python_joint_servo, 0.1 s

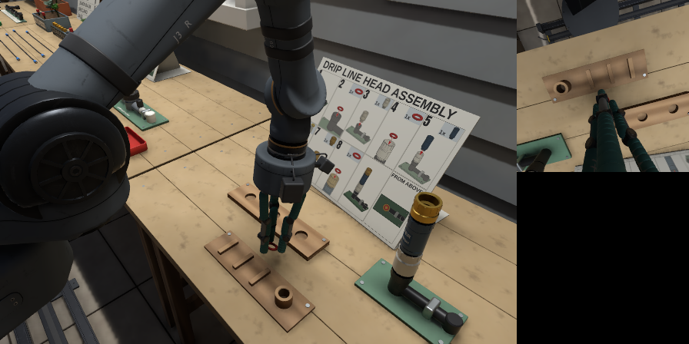R joints 51 -39 49 118 -5 26 148, 435 -182 55, -14 4 -99, -21 98 7, 24. Torso joints 824. Base. Camera 45 -420 557, 67 46 -59, 55 -83 -2
arm.servo_j([0.899, -0.681, 0.847, 2.057, -0.096, 0.446, 2.582])
arm.gripper.move(0.024)
torso.move(0.824)
base.move(0.000, 0.000, 0.000)

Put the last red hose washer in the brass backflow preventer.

arm.servo_j([0.909, -0.608, 0.740, 2.016, -0.158, 0.602, 2.614])
arm.gripper.move(0.021)
